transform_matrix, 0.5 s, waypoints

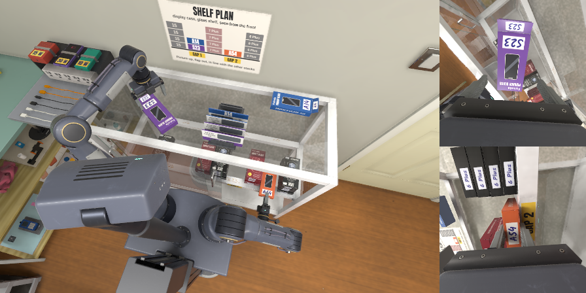R 331 -397 631, 100 0 0, 0 0 -100, 29. L 474 245 1227, 0 -1 -100, 80 -60 0, 110. Base. Camera -34 -187 1949, 43 11 -90, 23 -97 -1
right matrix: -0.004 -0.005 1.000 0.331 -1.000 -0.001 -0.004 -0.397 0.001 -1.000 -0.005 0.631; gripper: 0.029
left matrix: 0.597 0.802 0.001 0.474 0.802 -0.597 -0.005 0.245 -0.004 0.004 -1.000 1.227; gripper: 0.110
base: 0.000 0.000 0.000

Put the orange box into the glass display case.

right matrix: -0.004 0.000 1.000 0.334 -1.000 -0.007 -0.004 -0.397 0.007 -1.000 0.000 0.630; gripper: 0.043
left matrix: 0.597 0.802 0.001 0.474 0.802 -0.597 -0.005 0.245 -0.003 0.004 -1.000 1.227
